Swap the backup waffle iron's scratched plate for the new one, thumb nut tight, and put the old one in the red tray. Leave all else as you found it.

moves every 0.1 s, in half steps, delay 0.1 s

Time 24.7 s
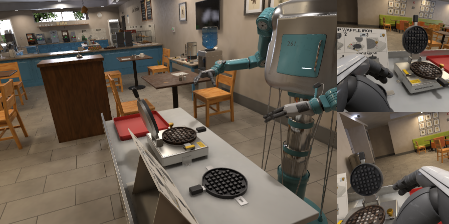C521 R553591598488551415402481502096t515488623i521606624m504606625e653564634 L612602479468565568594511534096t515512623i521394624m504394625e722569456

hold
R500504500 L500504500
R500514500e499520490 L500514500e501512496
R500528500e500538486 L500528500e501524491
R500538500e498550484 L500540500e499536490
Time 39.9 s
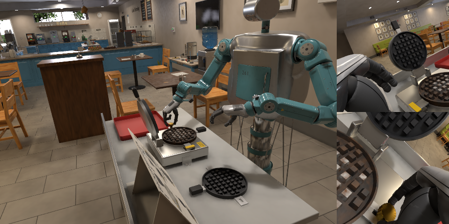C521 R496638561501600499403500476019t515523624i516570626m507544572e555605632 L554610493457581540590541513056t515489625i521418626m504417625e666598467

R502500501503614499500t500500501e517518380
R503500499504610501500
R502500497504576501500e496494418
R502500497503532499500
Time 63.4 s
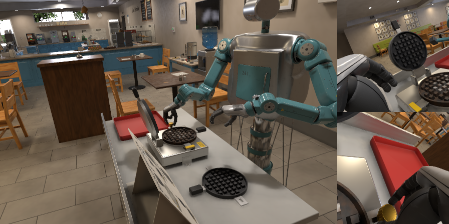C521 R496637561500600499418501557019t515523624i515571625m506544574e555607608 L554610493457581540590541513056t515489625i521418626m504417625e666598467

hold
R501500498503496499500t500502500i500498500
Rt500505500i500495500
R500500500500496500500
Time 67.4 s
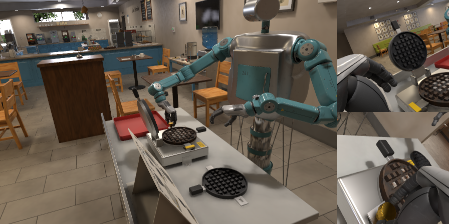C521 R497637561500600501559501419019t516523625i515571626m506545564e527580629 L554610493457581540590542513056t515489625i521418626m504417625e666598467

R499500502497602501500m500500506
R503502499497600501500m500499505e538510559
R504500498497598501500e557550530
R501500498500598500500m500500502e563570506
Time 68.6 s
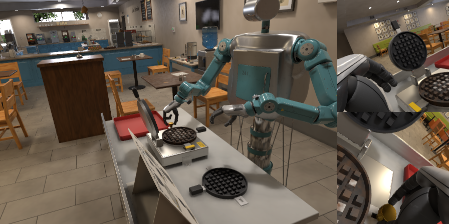C521 R496637561500600499400500503019t515523625i515571626m507543574e554605625 L554610493457581540590541513056t515489625i521418626m504417625e666598467

R503502499504586501500
R504500498504548501500
hold
hold
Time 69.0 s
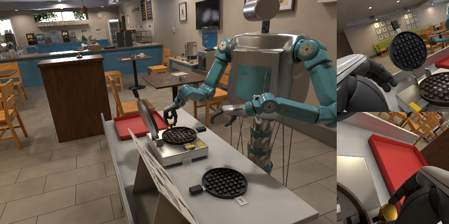C521 R496637561500600499418500558019t515523625i515571626m507543574e556607607 L554610493457581540590541513056t515489625i521418626m504417625e666598467

hold
R500500500500498500500t500505500i500494500
R500500500500496500500t500506500i500493500
R500500500500494500500i500493500
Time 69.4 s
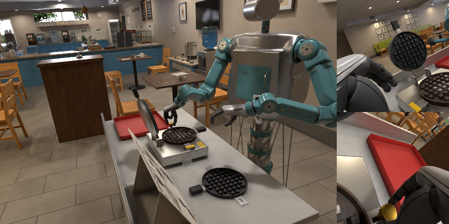C521 R497637561500600500418500558016t515525625i515568626m507543574e556607606 L554610493457581540590541513056t515489625i521418626m504417625e666598467

R500500500501494498500t500503499i501496499
R500502500501494498500t500509498i501490497m500500498
R500502500500486500500t501514496i503484495m500500497
R500500500500448500500t501516495i502483494e493500560
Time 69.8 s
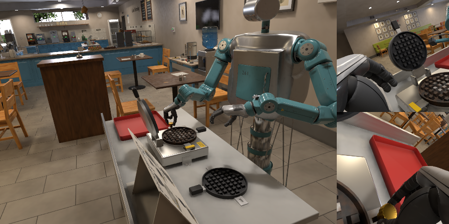C521 R496637561500600500416500554013t516526625i515566626m507543573e556607607 L554610493457581540590541513056t515489625i521418626m504417625e666598467

R500500500500410500500t501517496i503483495m500500497
R500500500498392499500m500500497
R500500500498386499500m500500497e474462619
R500500500498386499500m500500497
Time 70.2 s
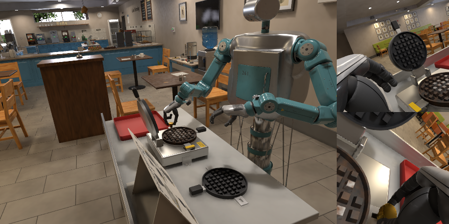C521 R497637561500600501400500492012t516527625i516565626m507544570e554606624 L554610493457581540590542513056t515489625i521418626m504417625e666598467

R500500500498386499500
R500502500498388499500t500516495m500500497
R500502500498392499500
R500502500498396499500m500500497e443430520
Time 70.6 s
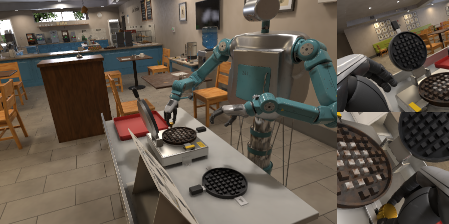C521 R497637561500600501439501421012t516527625i516565626m507544566e545593644 L554610493457581540590542513056t515489625i521418626m504417625e666598467

R499502502498400499500e441432499
R496502502498402499500
R496500502499400497500m500501498
R497500501499396497500
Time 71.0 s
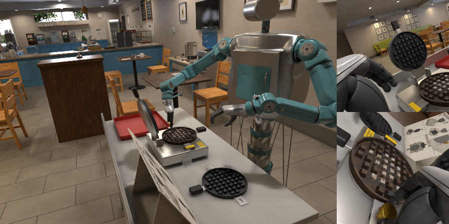C521 R497637561499600501508501400012t516527624i516565626m507544564e534581644 L554610493457581540590542513056t515489625i521418626m504417625e666598467

R498498499500390500500
R498498499500388500500
R497496498500386500500
R497494498503386499500
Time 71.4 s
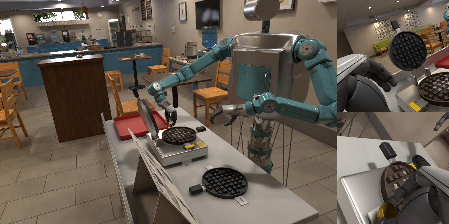C521 R497637562500600499578500437013t516527624i516566626m507545563e526580625 L554610493457581540590541513056t515489625i521418626m504417625e666598467

R498494499502386501500
R498494499502408501500
R498494499503452499500
R498496499503484499500
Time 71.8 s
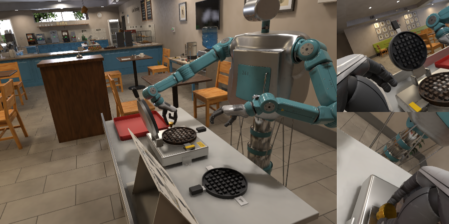C521 R497637561500600499600500503013t516527624i516566626m507545563e523574603 L554610493457581540590541513056t515489625i521418626m504417625e666598467

hold
hold
R500494500
R500488500
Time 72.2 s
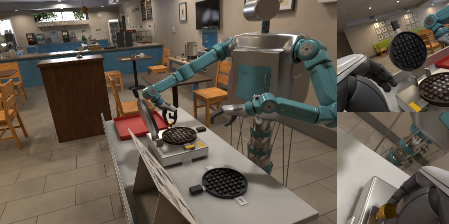C521 R497636561501600500600499506013t516527624i516566626m507545563e523573600 L554610493457581540590541513056t515489625i521418626m504417625e666598467

R500482500
R500474500 L499500502
R500456500e488482521 L498504511498498499500
R496446502501506503500e483472529 L494506520495496497500
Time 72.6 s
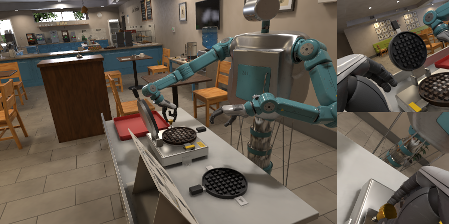C521 R497631561500600500600500506013t515527624i516566626m507545563e522572602 L554610493457581540590541513056t515489625i521418626m504417625e666598467

R477466513502528511500e486478543 L492510531494494494500
R459492526504550519500t503516496 L490512537493494493500
R450500532503562524500 L488514540491492492500
R449498533502566526500 L487512542491492492500
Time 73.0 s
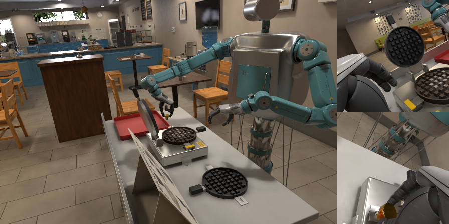C521 R490626565490599503598510481013t515527624i516565626m507545563e519568611 L552613499459585534591538515056t515489625i521418626m504417625e663602473

R452494533499566523500 L490512541493492493500
R456490531498566521500 L490514541492492494500
R458486530495566518500 L490514541490494493500
R462484528492566519500 L488512540491494492500
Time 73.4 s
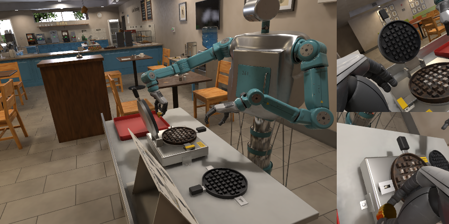C521 R480624572477597512574525438013t516527624i516565626m507545563e520568625 L549616508462588527592534518056t515489625i521418626m504417625e657608482

R469482525489566517500 L488512540491492492500
R474480521487566516500 L488514543491492492500
R482480517484566513500 L488514543493492493500
R491484513481566511500 L488514540493492493500e471504529
